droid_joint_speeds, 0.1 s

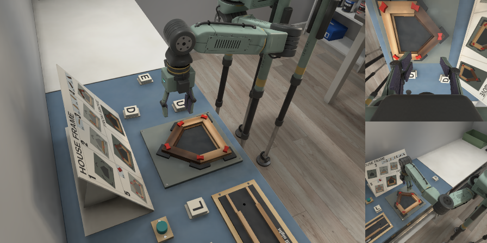R joints -88 107 78 91 -107 -101 -94, 623 341 153, 0 1 -100, 100 -3 0, 66. Torso joints 592. Base. Camera 895 918 755, -32 -62 -72, -91 42 4

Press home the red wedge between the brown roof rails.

[-0.02, 0.00, -0.01, 0.03, -0.01, 0.00, -0.02, 0.45, 0.000, 0.000, 0.000, 0.00]
